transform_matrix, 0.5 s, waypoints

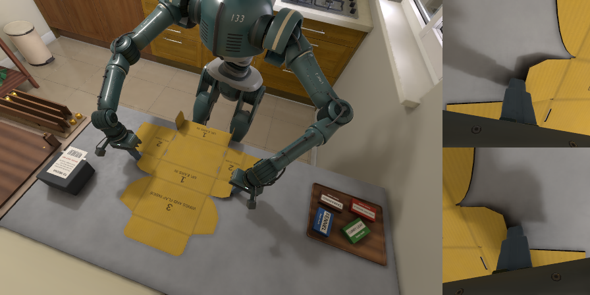R 579 -80 19, -7 30 -95, 22 -93 -31, 0. L 485 319 20, 8 -31 -95, 22 -92 32, 0. Base. Camera 804 386 762, -51 -24 -83, -52 85 8
right matrix: 0.974 0.215 -0.070 0.579 0.226 -0.927 0.299 -0.080 0.000 -0.307 -0.952 0.019; gripper: 0.000
left matrix: 0.972 0.220 0.081 0.485 0.235 -0.922 -0.307 0.319 0.007 0.317 -0.948 0.020; gripper: 0.000
base: 0.000 0.000 0.000

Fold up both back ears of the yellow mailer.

right matrix: 0.974 0.199 -0.103 0.574 0.225 -0.865 0.449 -0.053 0.000 -0.461 -0.887 0.054
left matrix: 0.971 0.208 0.117 0.490 0.238 -0.861 -0.449 0.293 0.007 0.464 -0.886 0.055
